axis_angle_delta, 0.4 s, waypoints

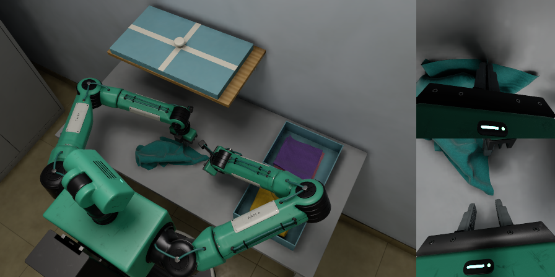R 485 -66 91, 22 51 -83, 97 -6 22, 39. L 531 90 29, -1 1 -100, 0 -100 -1, 2. Base. Camera -51 -509 1452, 39 32 -86, 52 -85 -8

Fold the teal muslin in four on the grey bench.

right position: -0.4 -1.3 2.3; rotation: 0.86 0.47 0.20 5.6; gripper: 4.2
left position: -2.1 -0.1 3.7; rotation: 0.07 -0.85 -0.53 4.1; gripper: 0.0
